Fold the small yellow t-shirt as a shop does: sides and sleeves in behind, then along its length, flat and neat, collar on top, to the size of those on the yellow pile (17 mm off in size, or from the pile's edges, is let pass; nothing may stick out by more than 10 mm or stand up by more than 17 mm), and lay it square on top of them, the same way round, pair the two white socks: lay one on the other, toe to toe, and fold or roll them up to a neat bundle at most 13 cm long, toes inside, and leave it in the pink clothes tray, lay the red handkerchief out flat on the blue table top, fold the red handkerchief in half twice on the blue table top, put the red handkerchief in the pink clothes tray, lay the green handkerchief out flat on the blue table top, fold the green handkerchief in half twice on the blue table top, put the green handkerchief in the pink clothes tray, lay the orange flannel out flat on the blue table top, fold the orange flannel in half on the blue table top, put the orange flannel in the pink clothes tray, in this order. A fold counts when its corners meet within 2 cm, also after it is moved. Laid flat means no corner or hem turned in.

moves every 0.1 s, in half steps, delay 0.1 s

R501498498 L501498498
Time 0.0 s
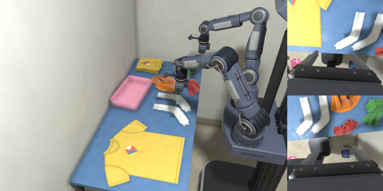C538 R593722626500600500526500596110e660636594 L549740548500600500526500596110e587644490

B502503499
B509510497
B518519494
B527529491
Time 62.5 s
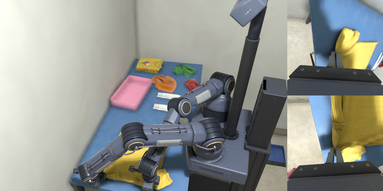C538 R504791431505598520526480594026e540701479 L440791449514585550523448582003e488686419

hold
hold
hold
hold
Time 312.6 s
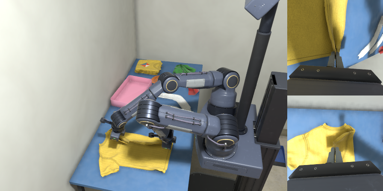C538 R453780503481592533525472593003e529692512 L532790503515585551523447582003e502676434

R498534487503500503500 L501508498
R499534489 L501510498503500499500
R501534492 L503510499
R502532494 L503508499503500499500
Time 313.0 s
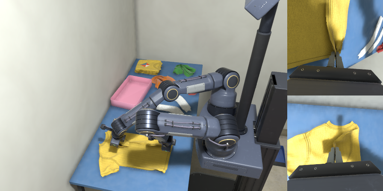C538 R452788500479591535526471592003e530703509 L531792502515583554522444580003e501680430

R503524497502500501500 L502504501
R502514501 L502502501
hold
hold
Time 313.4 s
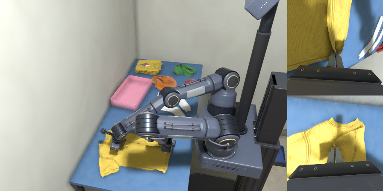C538 R452793499479591535526470592003e531709508 L531793502516582555522443579003e501681429

R504498501
hold
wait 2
R505498504 L503500505
hold
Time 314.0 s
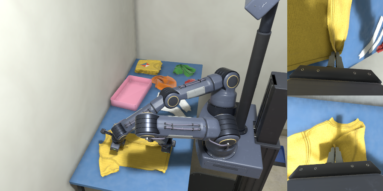C538 R452793500479591535526470592003e531708508 L531793502516582555522443579003e501681429

R503496503
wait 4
R504498501500500500523 L502498501500500500523
R504496501
L504498501
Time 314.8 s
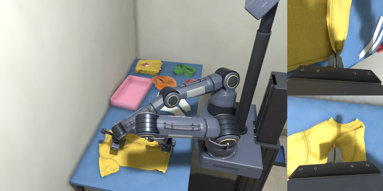C538 R452793500479591535526470592003e530708508 L531793502516582555522443579003e501681429

hold
hold
hold
hold
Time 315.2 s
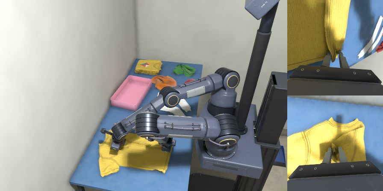C538 R452793500479591535526470592026e531707508 L532792502516582555522443579025e501681429

hold
hold
R504484495 L499492491499500502503
R506468487500500500505 L494480479499500502505
R511454480498500499500 L493464464497500501500
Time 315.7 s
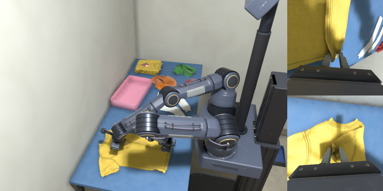C538 R453790498479591536526470592026e531705507 L531790500515582555522443579026e502679427

R517448480496500499507 L488454449496500501507
R523450489491500495500 L482450435486500504500
R528456499485502493503e491434533 L475454424479500506500
R530460510482502490500 L469454418474500508500
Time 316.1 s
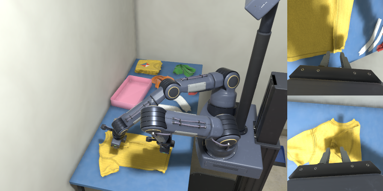C538 R457780495482594530525475593036e530690510 L527781487513587547524451584033e510661422

R533464513482502490500 L464454414472500507505
R537468517484502490500 L460456413472500507500
R538470519484502490505 L456458411472500507500
R538472519482502490500 L452462412472500507500
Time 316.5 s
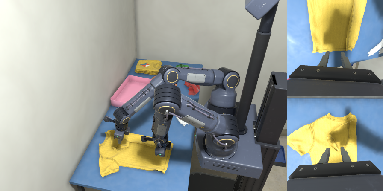C538 R464773499490598518525485596041e530677521 L518771468508595529526469592038e523642426

R539476517482502490503 L452466418472500507505
R540482513482502490500 L450472424472500507500
R541486510484502490500 L450478430472500507500
R544490502486502491500 L451486444475500506500
